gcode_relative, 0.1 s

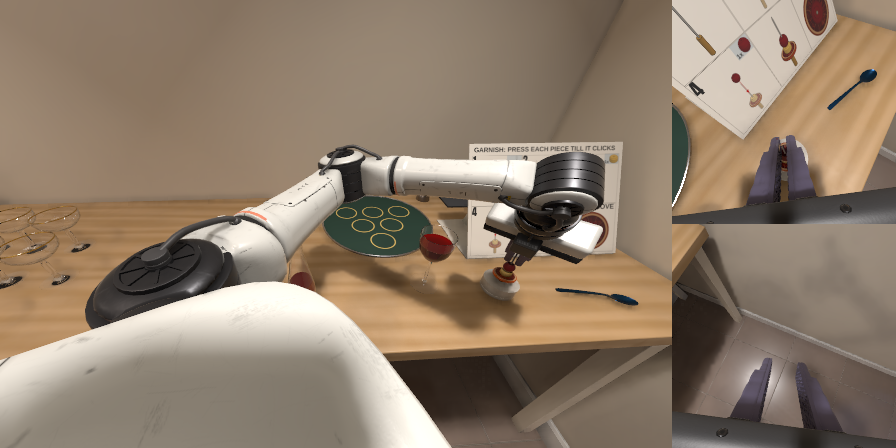R 479 -312 198, 40 -7 -91, -16 -99 0, 34. L 606 219 97, 55 17 -82, 30 -95 0, 8. Base. Head 63 34. Camera 110 79 420, 38 74 -56, 89 -45 0

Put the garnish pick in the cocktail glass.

T2 G91 G1 X0.0 Y0.0 Z0.0 A0.0 B0.0 C0.0 S0.2
